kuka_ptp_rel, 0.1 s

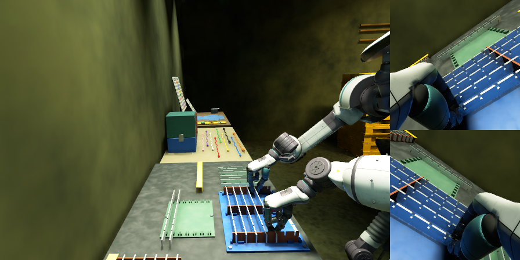R joints 58 30 -53 124 9 -94 59, 637 -30 39, 13 -1 -99, 99 0 13, 0, tips 22 49 152, 25 68 155, 9 56 79. L joints 79 71 -77 126 28 -60 70, 638 294 39, 13 0 -99, -99 1 -13, 0, tips 21 -49 152, 25 -68 155, 9 -56 79. Torso joints 479. Base. Camera 869 1078 558, 3 -98 -20, -100 -3 -4

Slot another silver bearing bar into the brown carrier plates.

R: PTP_REL {A1 0.06, A2 -0.03, A3 0.06, A4 0.17, A5 0.06, A6 -0.22, A7 -0.02}
L: PTP_REL {A1 0.08, A2 0.06, A3 0.08, A4 0.16, A5 0.13, A6 -0.14, A7 -0.04}
L: GRIP(0.3)
